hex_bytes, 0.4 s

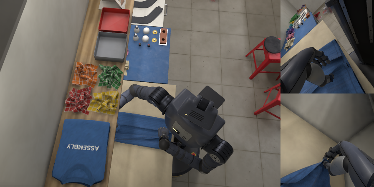R -248 1673 323, -4 98 -20, -19 -21 -96, 0, tips 15 43 121, 22 57 125, 4 58 124, -13 53 122, -28 55 110. L 203 1730 402, 0 100 1, -11 1 -99, 32, tips 15 -24 124, 21 -71 125, 4 -71 125, -13 -72 122, -28 -74 109. Base. Camera 1784, 1 92 39, 100 -1 0

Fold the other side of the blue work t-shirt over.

800800800800800800FFF8008008008008008008008008008008008008008008007097EE84C75F7FB802A7E800836808800800800800800800800800800800800800800800800
